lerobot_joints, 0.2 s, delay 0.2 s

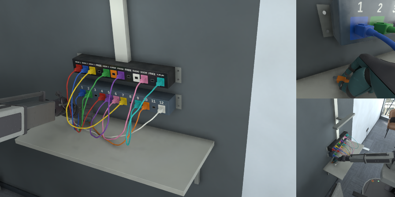R joints -14 70 172 -27 -21 86, 813 189 14, 38 50 -78, 79 -61 0, 0, tips 17 37 122, 18 60 122, 7 32 75, -8 29 69, -16 30 59. Torso joints 688. Base. Camera -254 -810 820, 76 45 -46, 49 -87 -5
{"j1.pos": -14.0, "j2.pos": 69.5, "j3.pos": 171.5, "j4.pos": -26.7, "j5.pos": -20.6, "j6.pos": 85.9, "grip.pos": 0, "thumb_x.pos": 16.8, "thumb_y.pos": 36.9, "thumb_z.pos": 122.0, "index_x.pos": 18.3, "index_y.pos": 59.7, "index_z.pos": 122.0, "middle_x.pos": 7.1, "middle_y.pos": 31.9, "middle_z.pos": 75.3, "ring_x.pos": -7.8, "ring_y.pos": 28.8, "ring_z.pos": 68.6, "little_x.pos": -16.1, "little_y.pos": 29.8, "little_z.pos": 59.4, "t1.pos": 688.2, "forward.pos": 0.0, "left.pos": 0.0, "turn_left.pos": 0.0}

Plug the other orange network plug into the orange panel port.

{"j1.pos": -21.1, "j2.pos": 71.1, "j3.pos": 179.5, "j4.pos": -46.9, "j5.pos": -33.9, "j6.pos": 111.9, "grip.pos": 0, "thumb_x.pos": 18.5, "thumb_y.pos": 53.6, "thumb_z.pos": 115.2, "index_x.pos": 18.3, "index_y.pos": 46.5, "index_z.pos": 118.0, "middle_x.pos": 6.8, "middle_y.pos": 31.6, "middle_z.pos": 71.1, "ring_x.pos": -7.8, "ring_y.pos": 28.5, "ring_z.pos": 63.7, "little_x.pos": -16.6, "little_y.pos": 31.5, "little_z.pos": 56.8, "t1.pos": 688.1, "forward.pos": 0.0, "left.pos": 0.1, "turn_left.pos": 0.0}
